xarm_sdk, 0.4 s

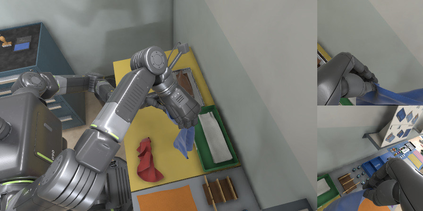R 558 -87 478, 15 2 -99, 49 -87 5, 0, tips 15 40 125, 22 50 126, 3 48 125, -12 47 122, -28 49 109. L 527 48 316, 63 -76 -12, -76 -64 7, 0, tips 14 -42 126, 22 -51 126, 4 -50 126, -13 -47 122, -28 -49 109. Base. Camera 431 -357 1037, 7 51 -86, 97 -23 -6
right.set_servo_cartesian([558.5, -87.1, 478.0, 176.9, -8.3, 29.7])
right.set_gripper_position(0)
right.move_thumb(14.9, 39.9, 125.0)
right.move_index(21.5, 50.3, 125.7)
right.move_middle(3.4, 47.8, 125.4)
right.move_ring(-12.5, 46.8, 122.0)
right.move_little(-27.8, 48.9, 109.4)
left.set_servo_cartesian([527.1, 47.7, 315.6, 148.7, -81.7, -18.7])
left.set_gripper_position(0)
left.move_thumb(14.2, -42.2, 125.6)
left.move_index(22.3, -51.4, 126.0)
left.move_middle(3.9, -50.0, 125.9)
left.move_ring(-12.8, -46.7, 121.7)
left.move_little(-27.6, -48.6, 109.4)
base.move(0.0, 0.0, 0.0)

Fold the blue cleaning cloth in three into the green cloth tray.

right.set_servo_cartesian([555.7, -94.0, 466.5, 175.8, -8.0, 40.2])
right.set_gripper_position(1)
right.move_thumb(17.1, 57.4, 118.9)
right.move_index(19.5, 40.1, 121.6)
right.move_middle(3.9, 44.0, 123.4)
right.move_ring(-12.5, 47.6, 122.0)
right.move_little(-27.8, 49.6, 109.4)
left.set_servo_cartesian([528.7, 72.9, 332.0, 176.6, -75.3, -58.4])
left.set_gripper_position(4)
left.move_thumb(16.6, -61.4, 118.5)
left.move_index(19.8, -39.1, 120.9)
left.move_middle(3.9, -44.6, 122.9)
left.move_ring(-12.8, -46.6, 121.7)
left.move_little(-27.0, -48.9, 109.3)
